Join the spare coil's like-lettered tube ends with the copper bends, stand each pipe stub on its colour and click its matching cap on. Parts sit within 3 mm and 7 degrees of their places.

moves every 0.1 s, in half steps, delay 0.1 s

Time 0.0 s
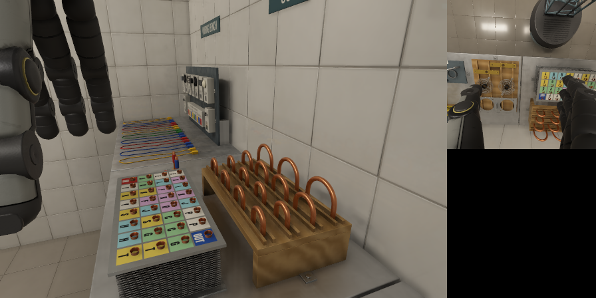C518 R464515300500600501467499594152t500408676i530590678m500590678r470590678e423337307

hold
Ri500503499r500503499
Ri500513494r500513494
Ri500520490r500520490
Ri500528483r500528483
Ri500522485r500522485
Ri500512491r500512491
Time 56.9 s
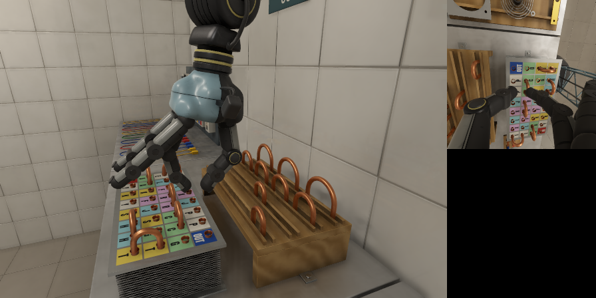C518 R489548348481598494408480467015t500480676i530622659m500519678r470622659e453380318

R597520512496500506500
R585518511498500504500
R561520506
R532522502498500498500
R512518501
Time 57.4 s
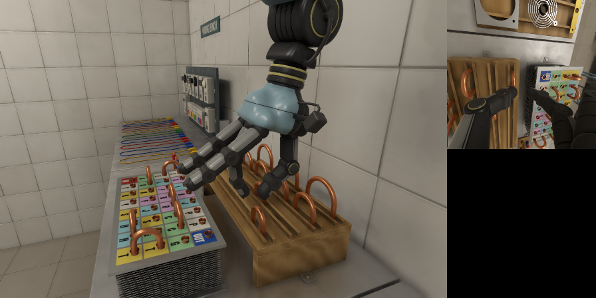C518 R512553351474596492409473468015t500480676i530622659m500519678r470622659e459400323

R504508502
hold
hold
R498512498
R500524498500498500500
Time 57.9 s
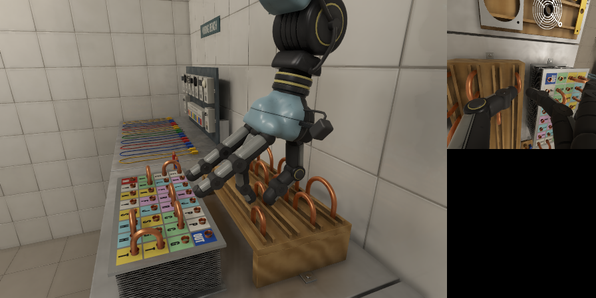C518 R514555351476597491409474468015t500480676i530622659m500519678r470622659e460402325

R500528498
R500524498
R500518500
R500512500
R500506500
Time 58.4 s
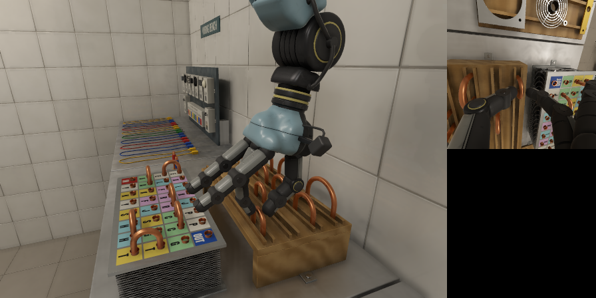C518 R514561351475597491409474467015t500480676i530622659m500519678r470622659e461408326

hold
hold
R500498500t500501500i500502498m500498500r500503497
Rt500504500m500495500
hold
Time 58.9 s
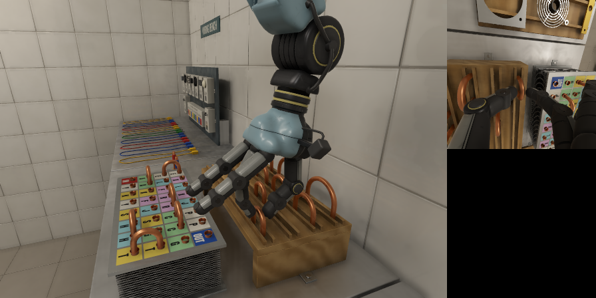C518 R514562351476597491409474467014t500480676i530622660m500518678r470622660e461408326

Rt500504500i500503497m500495500r500503497
Rt500504500m500495500
Rt500499500m500499500
R500496500t500501499i500502498m500497498r500502498
R498482500i500501499r500501499
R492466501t500503499i500500499m500496498r500500499
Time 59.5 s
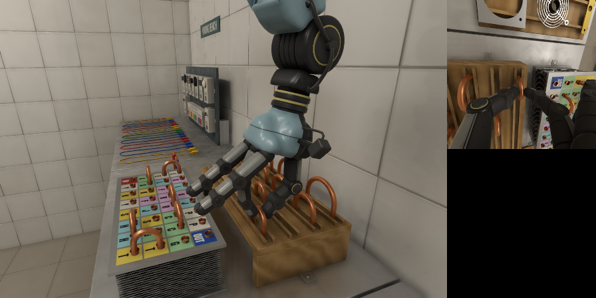C518 R514562351476597491409474467007t500483676i530621661m500513678r470620661e461408326

R472462504i500500499m500497499r500501499
R448468509i500501499r500501499
R423474513
R407480516500502502500
R409486516
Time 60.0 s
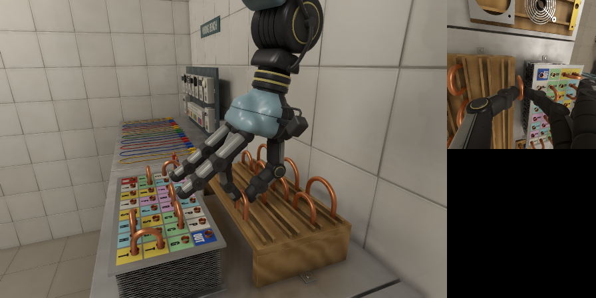C518 R503554353476597491409474467006t500484675i530616665m500513678r470616664e459395324

R423492513
R450504509
R474514506
R492512503
hold
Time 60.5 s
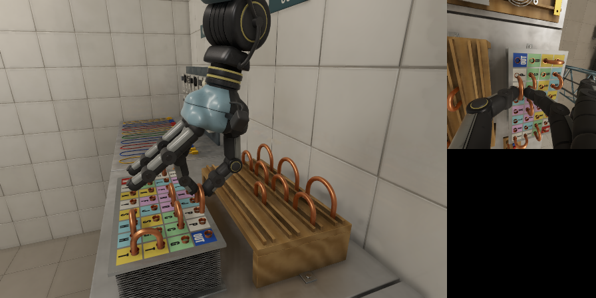C518 R486553356475597491409474468006t500484675i530616664m500513678r470616664e457386325

R500500500
hold
R500502500
R498508500502500494500
R496512500505498488500
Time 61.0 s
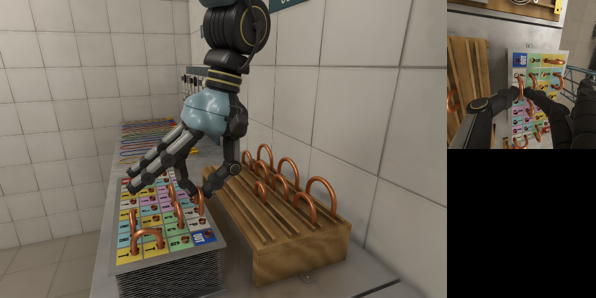C518 R486554356475597491409474468006t500484675i530616664m500513678r470616664e457387325

R496512500503498490500
R498510500502500496500
R500512500
R500514498
R498514500
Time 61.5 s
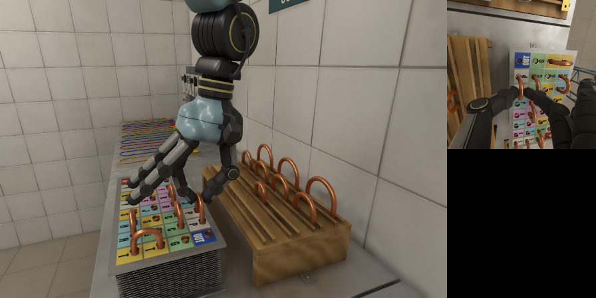C518 R486558356481598493408480467006t500484675i530616664m500513678r470616664e457387325

R500512500
R500508500
hold
hold
hold
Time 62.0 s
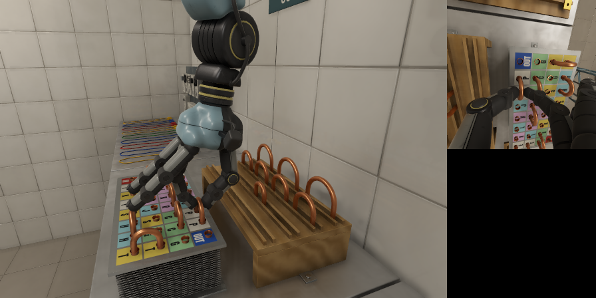C518 R486560355481598493408480467006t500484675i530616664m500513678r470616664e458389325

hold
Rt500501500i500502499m500498500r500502499
Rt500499500i500501500m500499500r500501500
Rm500501500
Rt500499500
Rt500499500m500502500
Rt500498500
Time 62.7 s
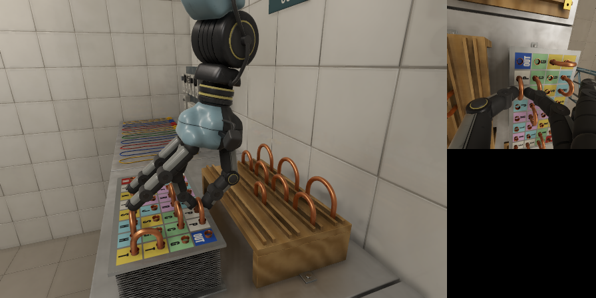C518 R486560355481598493408480467009t500482676i530616664m500515678r470616664e458389325

Rt500497500m500503500
Rt500498500i500504497m500503500r500504497
Ri500506495r500506495
Rt500499500i500506495r500506495
R500488500i500505495m500501500r500505495
R500468500
R506456506i500503497r500503497
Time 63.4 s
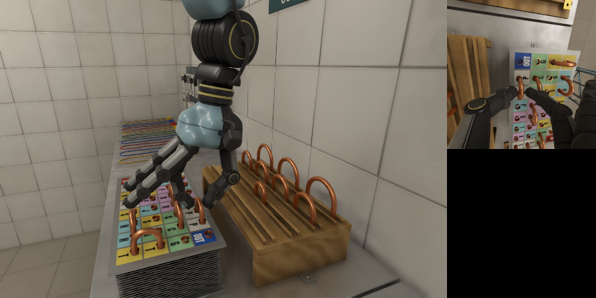C518 R486559355481598493408480467015t500480676i530622660m500518678r470622660e458388325

R519460515500500498500e492476495
R542474527502500494500e498490502
R565488542505500488500e505500518
R582498555507500484500i500505496r500505496e512512531
R588504560507500482500e514522533
